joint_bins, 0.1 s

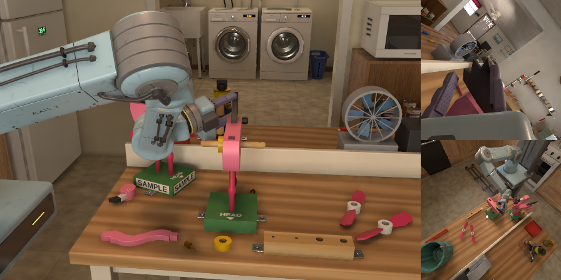R joints 0 70 54 121 18 -112 100, 534 381 253, 78 56 27, 1 -45 89, 52. Torso joints 580. Base. Camera 596 -534 518, -11 92 -37, 99 11 -1

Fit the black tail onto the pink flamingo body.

129 129 129 131 129 125 128 183 128 128 128 128
